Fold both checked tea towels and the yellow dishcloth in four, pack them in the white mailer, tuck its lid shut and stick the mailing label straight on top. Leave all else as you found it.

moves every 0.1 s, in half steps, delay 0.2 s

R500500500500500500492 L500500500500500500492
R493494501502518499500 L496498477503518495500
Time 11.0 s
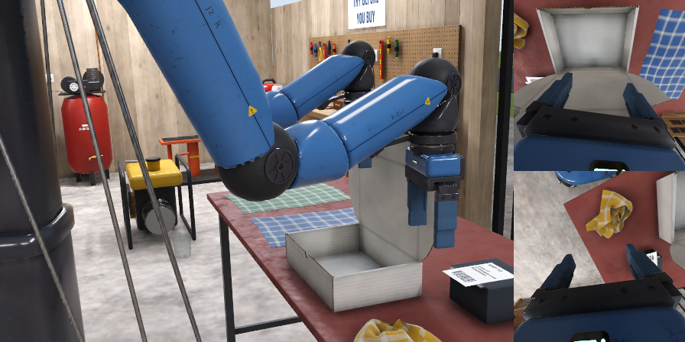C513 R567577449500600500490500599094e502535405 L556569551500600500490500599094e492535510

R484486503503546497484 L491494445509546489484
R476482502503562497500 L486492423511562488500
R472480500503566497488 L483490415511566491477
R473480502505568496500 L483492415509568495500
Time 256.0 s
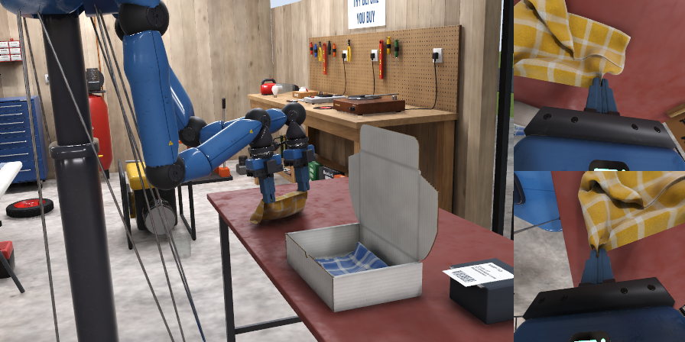C513 R504606620513599493580493559004e441573571 L528606651513599492564497577003e443565666

R510422497495450475500 L444422523493450482500
R510426499495452475500 L441424520495450481500
R510428499492452478500 L440426516496450477500
R511430501493452480500 L441428513496448477500
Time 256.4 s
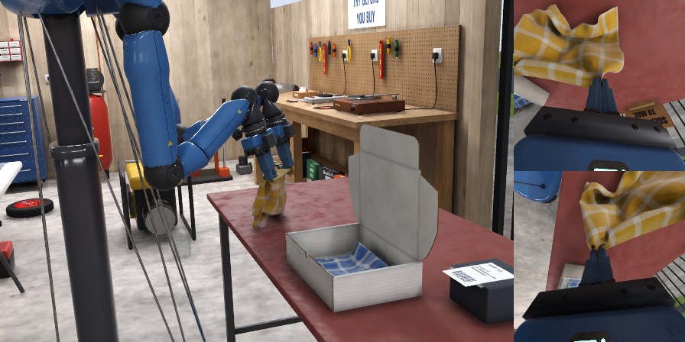C513 R507589619532595498551484585004e440573570 L517589656529595495531495595003e429570668

R511434504493452480500 L439432512496450477500
R511434504495452478500 L438430513498450476500
R509434505496454477500 L438432513498452476500
R505458503497470484500 L460456508498468486500
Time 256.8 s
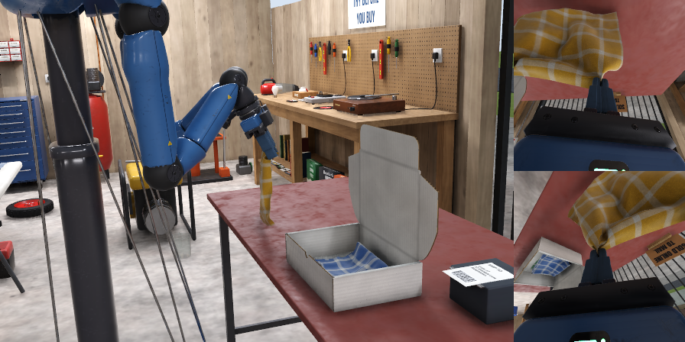C513 R509574619546588508514484598004e440573570 L504574659546588508492495600003e416573669

R503486500
L498498504500496500500
hold
L498498504
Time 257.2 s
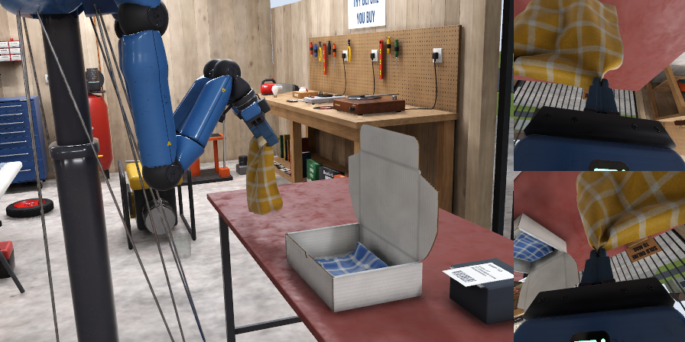C513 R509568620551585514499484599004e440573570 L499568659551585513478497598003e414573669

hold
hold
hold
hold
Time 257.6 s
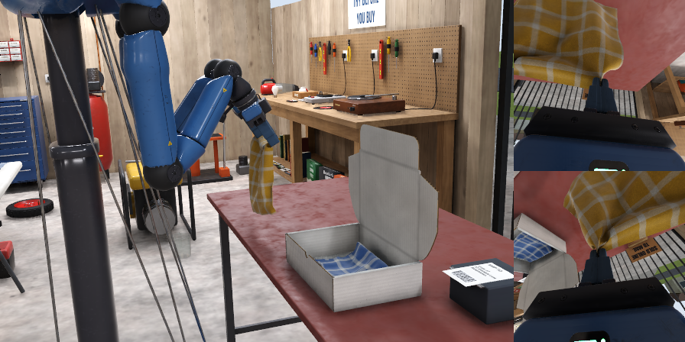C513 R510568620551585514499484599004e440573570 L499568660550585513478498598003e414573669

R500502497498500501500
R500502497
hold
hold
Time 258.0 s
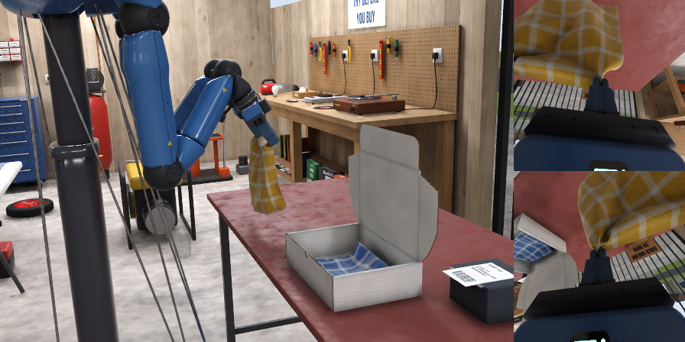C513 R510568620550585514498484599004e440573570 L499568660550585513478498598003e414573669

hold
hold
hold
hold
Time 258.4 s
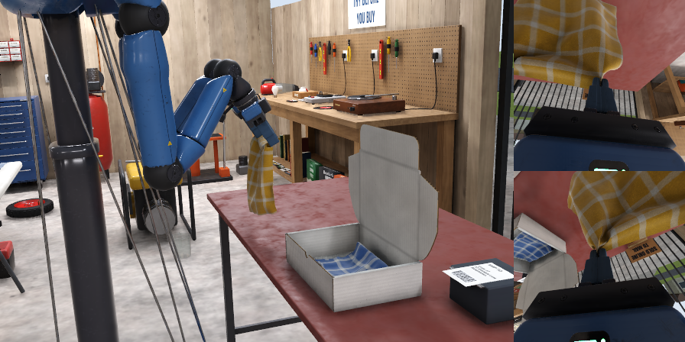C513 R510568620550585514498484599004e440573570 L499568660550585513478498598003e414573669

hold
hold
hold
hold
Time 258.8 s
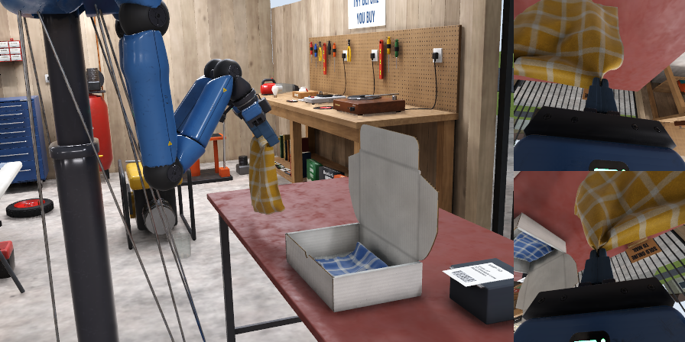C513 R510568620550585514498484599004e440573570 L499568660550585513478498598003e414573669

hold
hold
hold
hold
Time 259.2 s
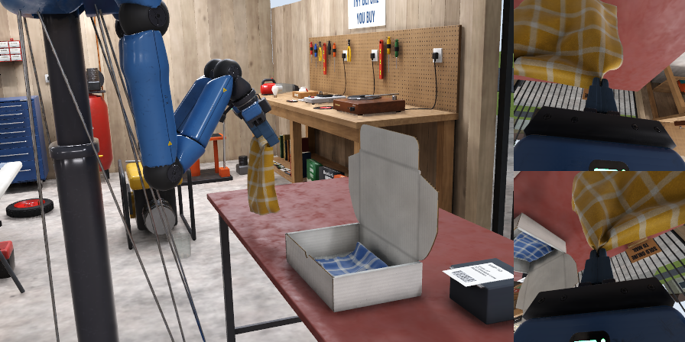C513 R510568620550585514498484599004e440573570 L499568660550585513478498598003e414573669

hold
hold
hold
hold
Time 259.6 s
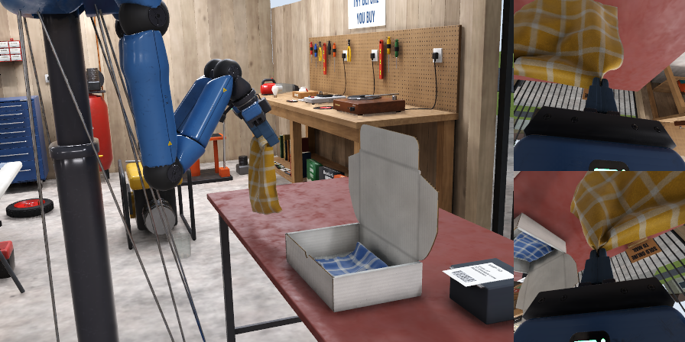C513 R510568620550585514498484599004e440573570 L499568660550585513478498598003e414573669

hold
hold
hold
hold
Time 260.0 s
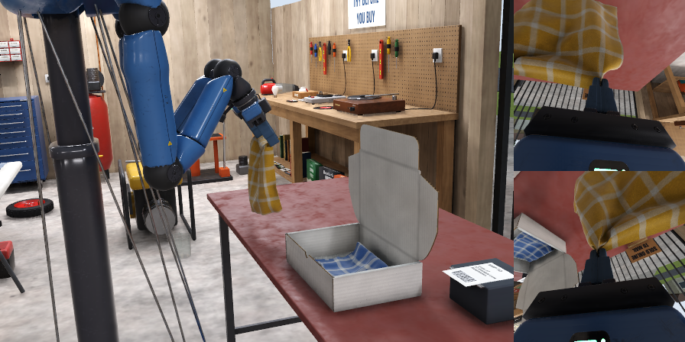C513 R510568620550585514498484599004e440573570 L499568660550585513478498598003e414573669

hold
hold
hold
hold
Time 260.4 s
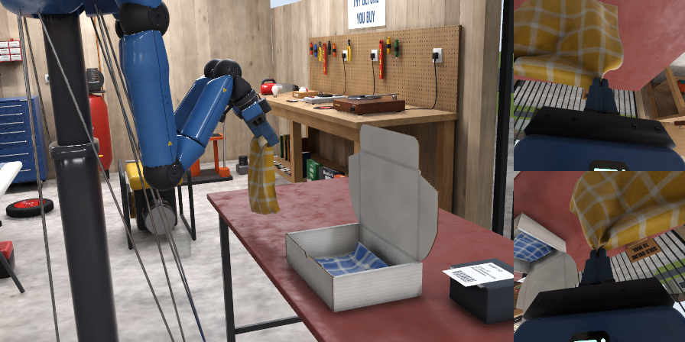C513 R510568620550585514498484599004e440573570 L499568660550585513478498598003e414573669

hold
R500502497511522504500
R500502497524542506500
R500502497528548508500
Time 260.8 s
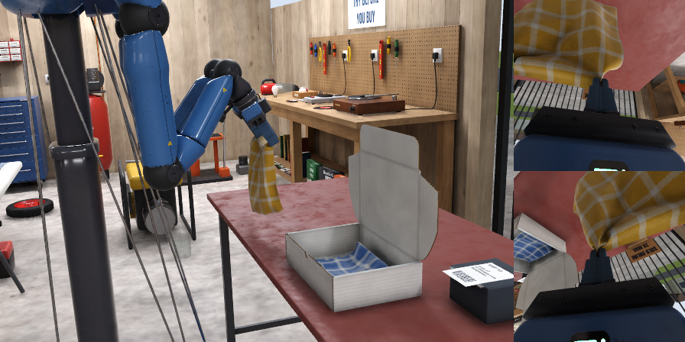C513 R510568620550585514505481598004e440573570 L499568660550585513478498598003e414573669

R500502497528550508500
R500502497528550508500
R499502498526546509500
R499502498518530506500
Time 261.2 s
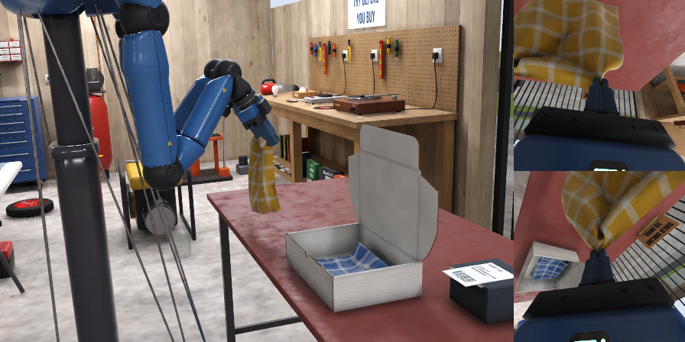C513 R510568620551585514539462584004e440573570 L499568660550585513478498598003e414573669

hold
hold
hold
hold
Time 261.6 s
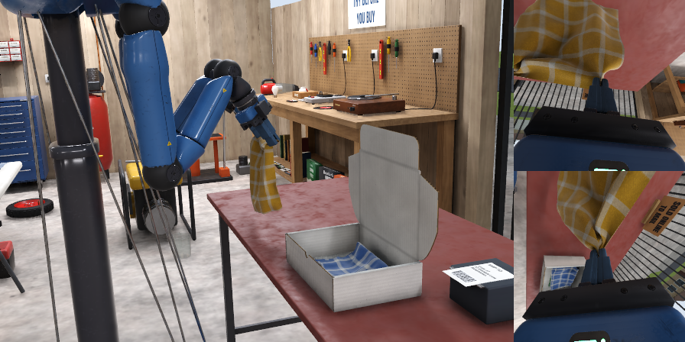C513 R510568620551585515550457575004e439573570 L499568660550585513478498598003e414573669

hold
hold
hold
hold
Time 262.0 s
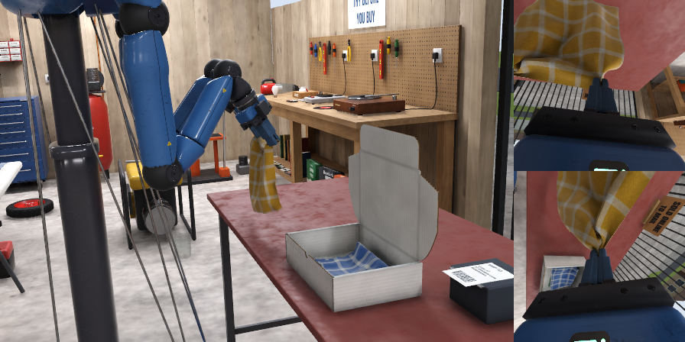C513 R510568620551585515550457575004e439573570 L499568660550585513478498598003e414573669

hold
hold
hold
hold
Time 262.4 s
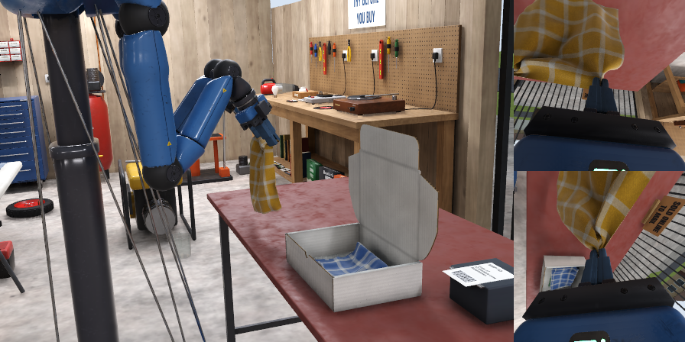C513 R510568620551585515550457575004e439573570 L499568660550585513478498598003e414573669

hold
hold
R484504518499514498500 L505502525502514499500
R468506540497524497500 L510506546502530499500
R466508549498524494500 L512508555500534500500
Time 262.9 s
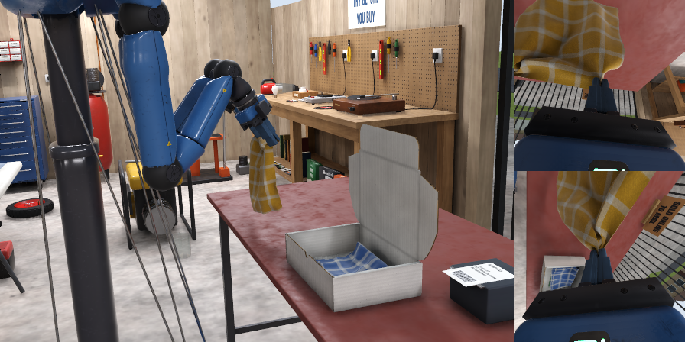C513 R508568621552585513553457573004e440573570 L500569661551585512482497598003e413573670

R472512547501522494500 L515510552500532500500
R487518537500516500500 L523516540500526503500
R504526523498510504500 L532524526502520506500
R526534509495504512500 L543532511502512509500
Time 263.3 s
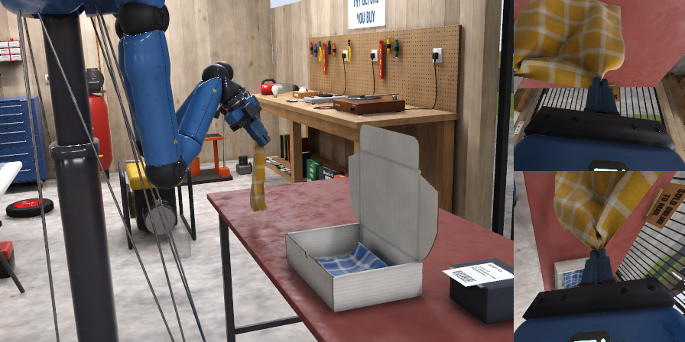C513 R502571632556583503562456565004e441573575 L503571672552586498507498600003e412573671

R543542498491500518500 L549538503502506512500
R553548495491496520500 L557544499502502512500
R560552494493494519500 L561550498500500513500
R565554493494494515500 L563554497502498512500
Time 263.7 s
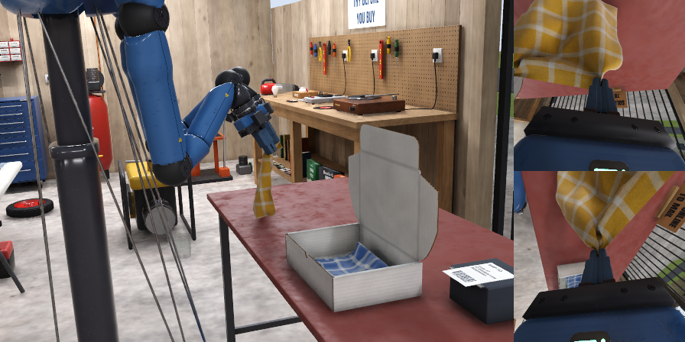C513 R509578633548588499566465566004e444572578 L512578674546589496513498599003e419572672

R566560492495492512500 L563556494502498512500
R565564490496492511500 L566560495502498509500
R568566490498492510500 L566564495501500507500
R568568490498492507500 L566566495501500507500
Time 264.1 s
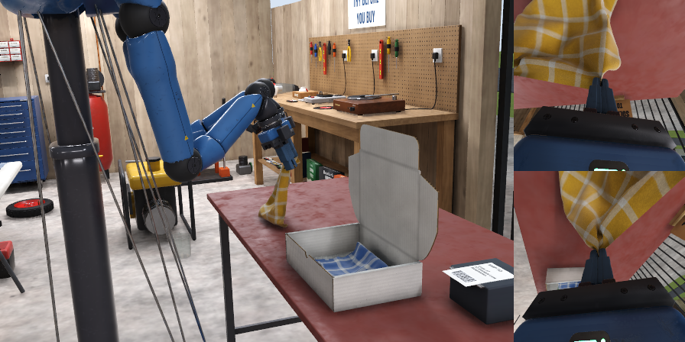C513 R525593632536593497566476571004e452571582 L528593672536593497513498599003e433569672

R566568492497492505500 L566566497
R566570492497492503500 L566568497501498502500
R566570492497492500500 L564568496
R565570490499492498500 L565566493502500496500
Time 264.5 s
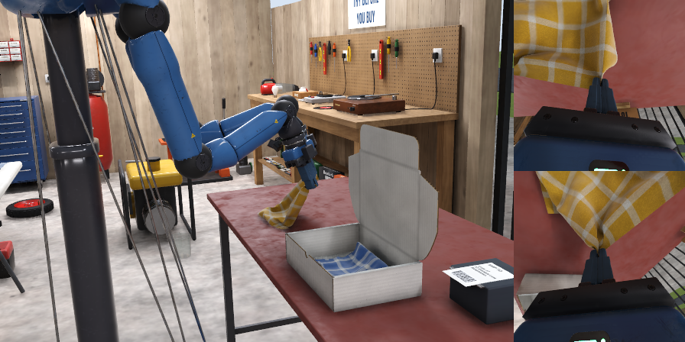C513 R538606631533594497563481575004e457570584 L541606672532595497514499599003e442566672

R565570490497492497500 L565566493
R562566490496492495500 L561564496501500494500
R559560492496490495500 L560558497499500493500
R552550493496490495500 L553548498499498493500
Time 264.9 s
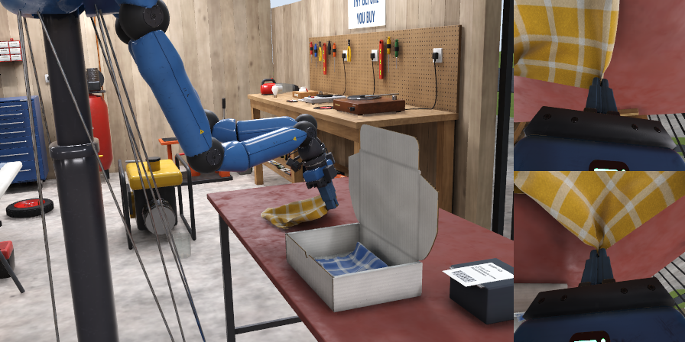C513 R554623629535594497557481580004e467566587 L557623670534594497514498599003e458557671

R543538493496490495500 L544536497501498492500
R525522492 L524520498
L507504499
R499500496499500498500
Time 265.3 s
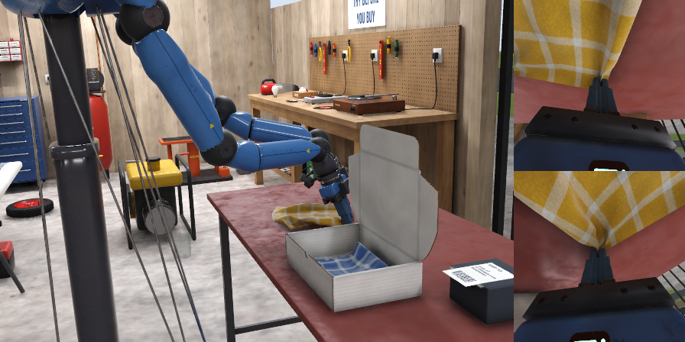C513 R563631629537593497551482584004e473563589 L566632670537593497513498599003e468549671

hold
hold
hold
R500502497500500500526 L501500502500500500527
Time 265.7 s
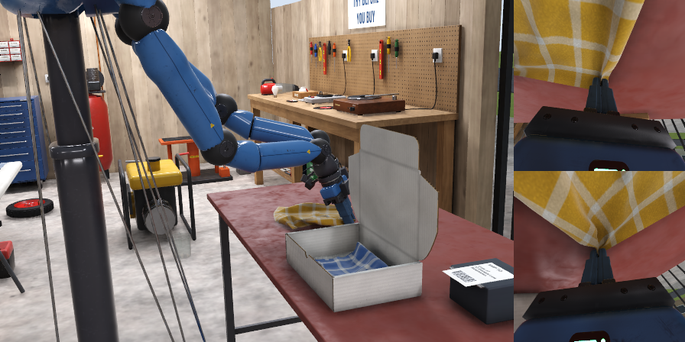C513 R563631629538592497551482584004e473563590 L566631669538592497513498599003e470548671

hold
R499500496
L497500500
hold
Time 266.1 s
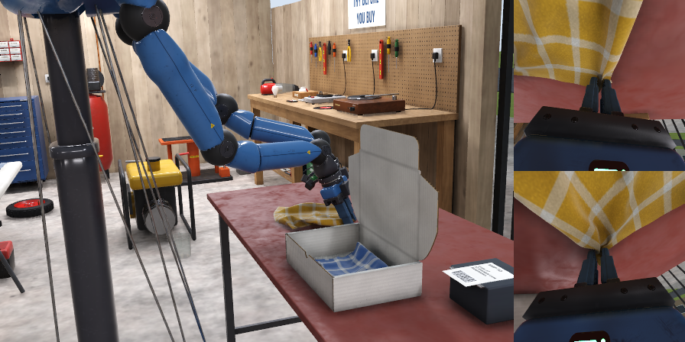C513 R563632628538592497551482584026e473563589 L567632670538592497513498599025e470548671

hold
R500496500 L500494500
R500474500 L499474498
R500452500 L494452499
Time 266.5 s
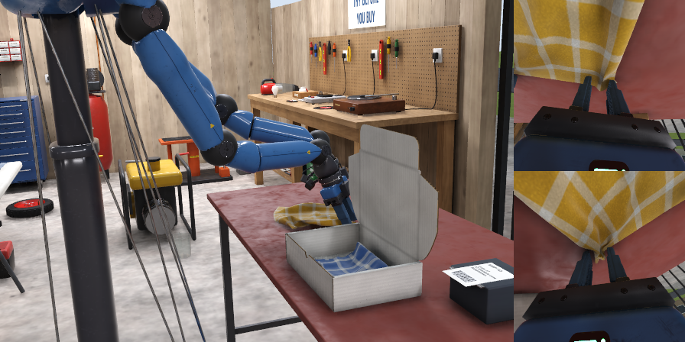C513 R563631628538592497551482584030e473563589 L566631670538592497513498599030e469548671

R500448503500496503500 L477448501501500504500
R501454504499492506503 L459454501501498507503
R504460505499490508500 L440462500502498509500
R504466505499486511506 L425468500503498510506
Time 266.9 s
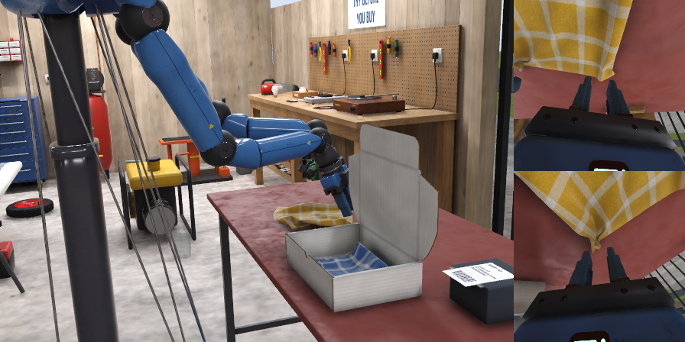C513 R563621629536593498548483586030e473563589 L562621670536593497513498599030e461555671

R504472505499484514500 L412472501503498513500
R504474507499482514508 L403476500502498514508
R497474515499482514500 L404476494503498516500
R492472522499480514500 L405474486503496516500
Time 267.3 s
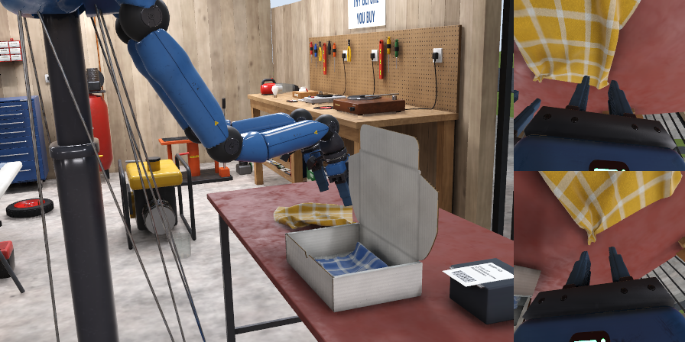C513 R564615630527596501539488591038e478561590 L543614670528596500511497599038e447564671

R484472531500480516500 L408472478501496517500
R476470540500480516503 L411472468503498519503
R470468548498478517500 L413472458504498520500
R467468554498476517500 L415470454504496517500
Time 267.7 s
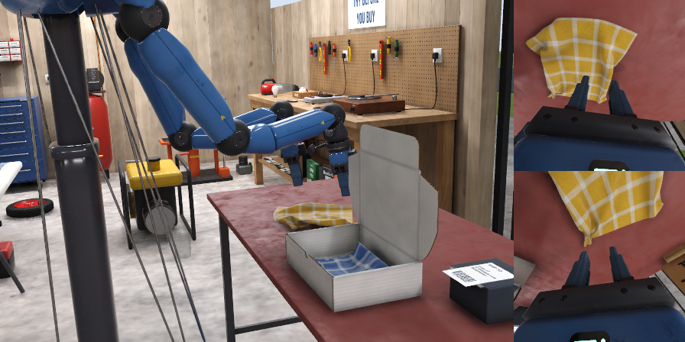C513 R562609635517598504528491596041e482558593 L525609666518598501510497599041e438568670

R465468558500476518500 L418468451
R466470552498480517500 L426470455500498503500
R477480532501488510500 L454482473
L484496490
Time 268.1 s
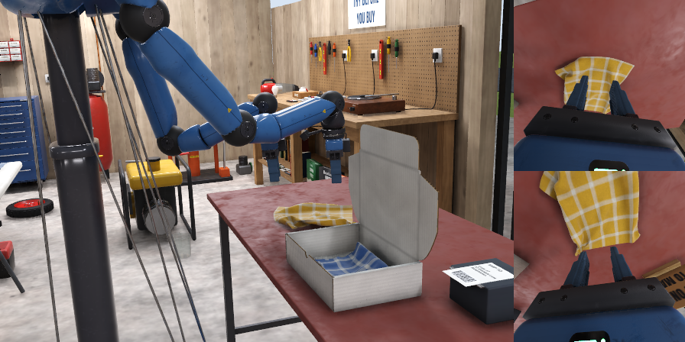C513 R554602647504600505511495599041e485553599 L507602656509600504508495600041e429570667

hold
R502500499500500500500
R502500499
hold
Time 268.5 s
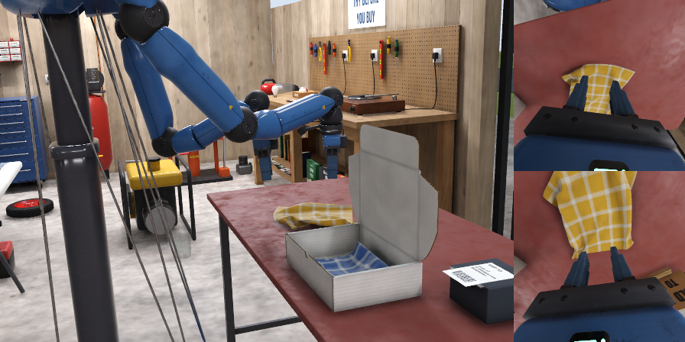C513 R552601650501600505508495600041e486551602 L503601654509600504508496600041e425571667

R507522505496500493500 L510520502499500498500
R520562512493500480500 L529562510496500495500
R530588514494500471500 L540590514493500495500
R533596514493500470500 L542598512493500495500
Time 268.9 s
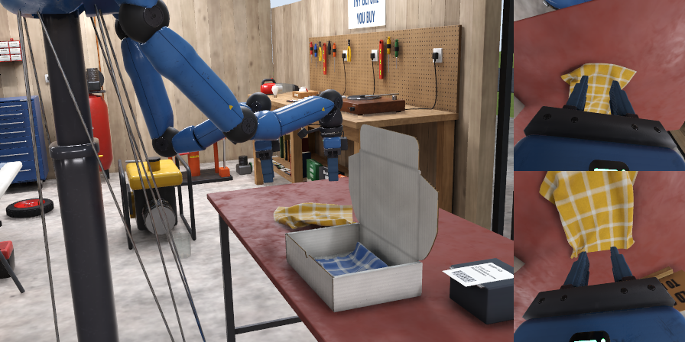C513 R554607651508600502507497600041e486551603 L506607654510599502508497600041e425571668

R526590512494500474500 L535592510496498495500
R516580507497500481500 L522582508
R508564504498500488500 L511564504
R503546500 L503546500
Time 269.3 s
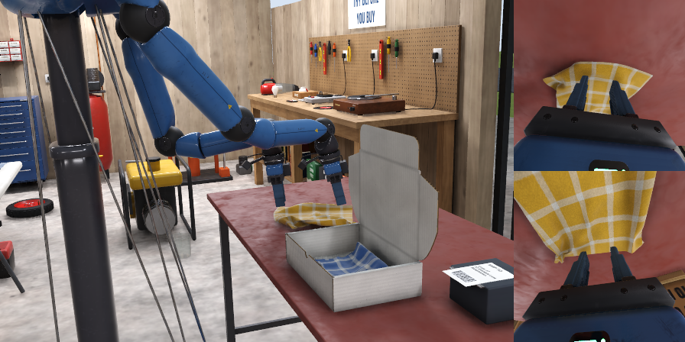C513 R560627654525597498507500600041e485550606 L514627657512599499507500600041e427571668

R500528500 L500528500
L500512500
R499506498500500500490 L500506500499500498490
R500506500500500500490 L500506500500500500490
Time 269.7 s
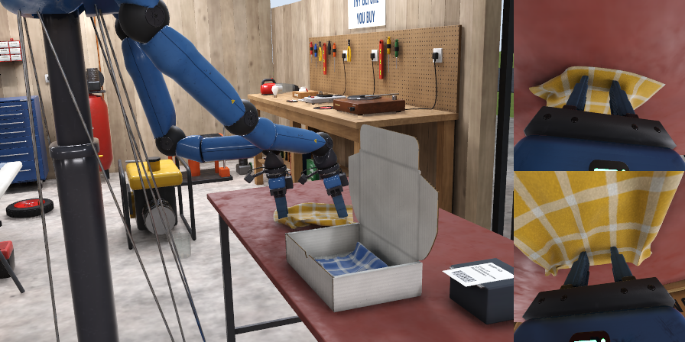C513 R561633654528596498507500600041e487547608 L514634657513599499507500600041e428571668

R500506500500500500490 L500506500500500500490
hold
L498506501500500500490
R499506498500500500490
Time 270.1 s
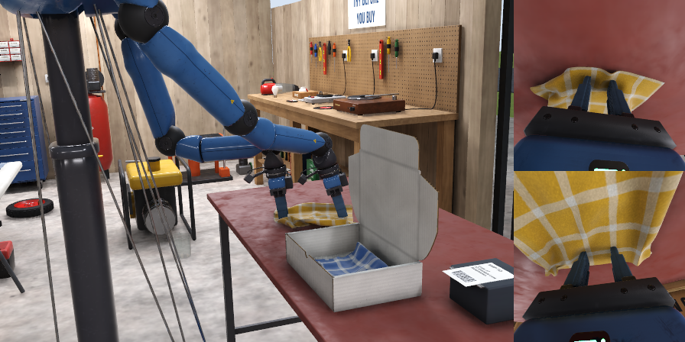C513 R561633654528596498507500600031e487547608 L514634657513599499507500600031e428571668

L498506501501500502497
hold
R499506498500500503500
hold
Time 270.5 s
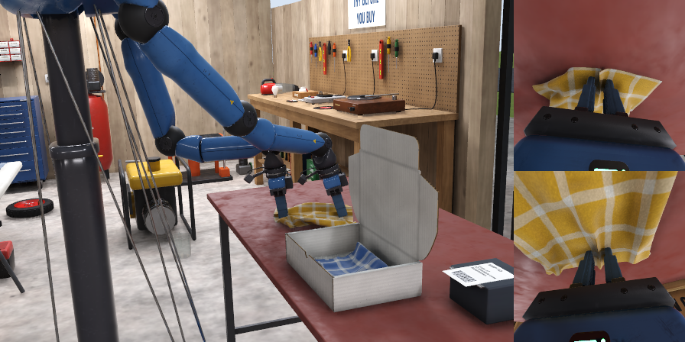C513 R561633654529596498507500600021e486548608 L514634657513599499507500600019e428571668

hold
hold
R499506498500500500490 L498506501500500500490
R499506498500500500490 L498506501500500500490
R499506498500500500490 L498506501500500500490
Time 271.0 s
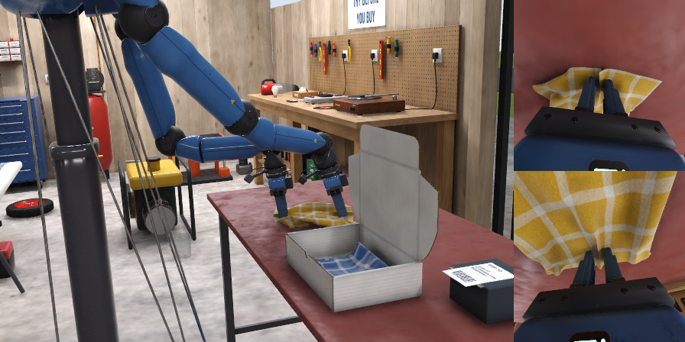C513 R561633654528596498507500600021e487547608 L514634657513599499507500600019e428571668

hold
R499506498498500501491 L498506501501500502495
R499506498498500501494 L498506501501500502495
R499506498500500500494 L498506501500500500495
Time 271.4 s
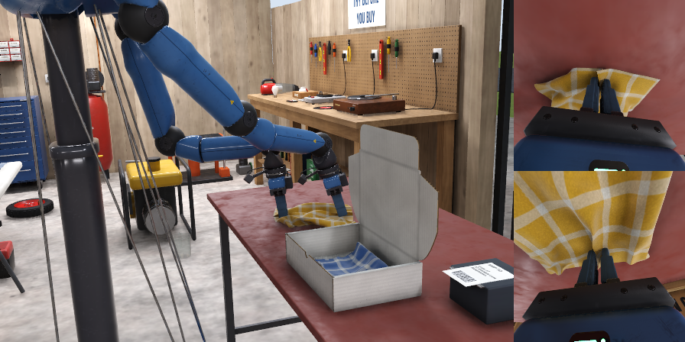C513 R561633654528596498507500600012e487547608 L514634657513599499507500600010e428571668

hold
hold
hold
hold
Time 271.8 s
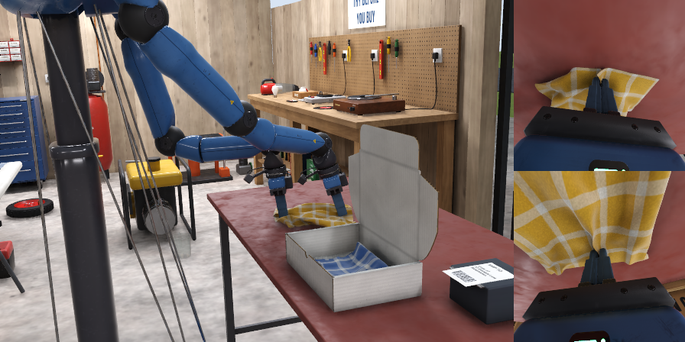C513 R561633654529596498507500600005e486548608 L514634657514599499507500600004e427571668

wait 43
R499478498502502506500 L498478501503502503500
R497448497505504512500 L500446503505504506500
R499424496507506518495 L504422507506508508500
R496416495509510524500 L502414514509510511500
R493418504512514524500 L499416527512514511500
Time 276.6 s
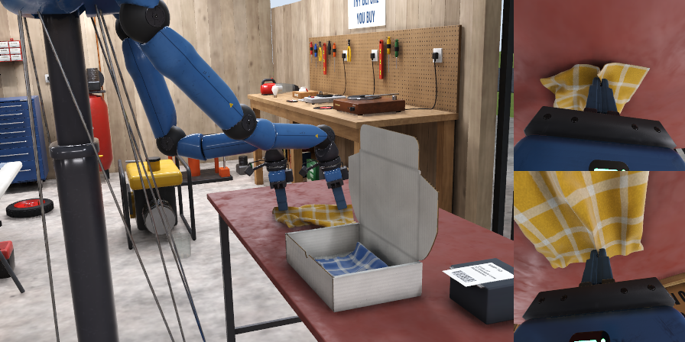C513 R560623653521598501510497599003e486550605 L515624658510599502510497599003e429570668

R492422515515516521500 L496424542512518508500
R487432529516520516500 L496432561512520505500
R482442538515522508500 L496442573515522503500
R480452548514524504500 L495452588516524500500
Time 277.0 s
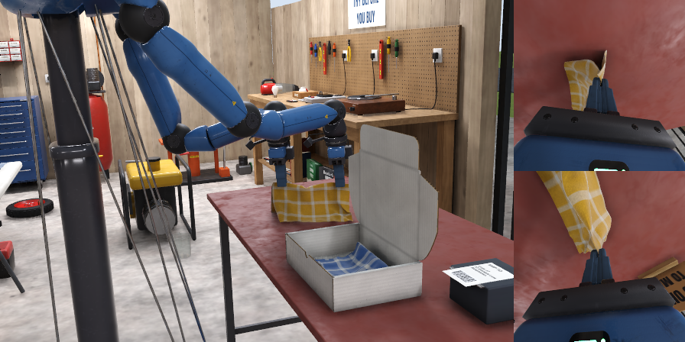C513 R558607656507599510523489597002e489548605 L514607667505599509523490597003e434569669

R478460555514528498500 L493460597514526498500
R476462559515528496500 L491464601513528497500
R478468555513526497500 L493466595513526497500
R487480534509516498500 L496480558510516497500
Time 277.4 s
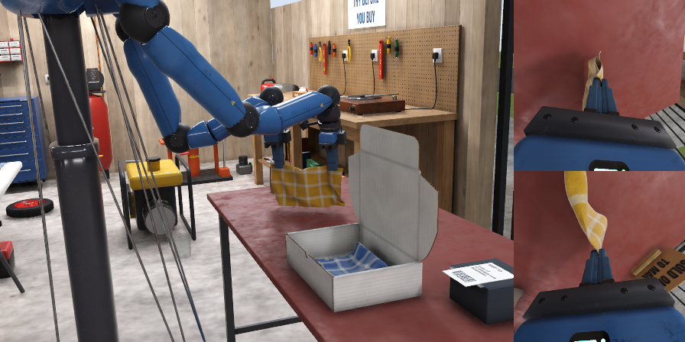C513 R554598666509598518539480590002e487548606 L513598684509598517539481590003e434569671

L498494520
L500500500
hold
hold
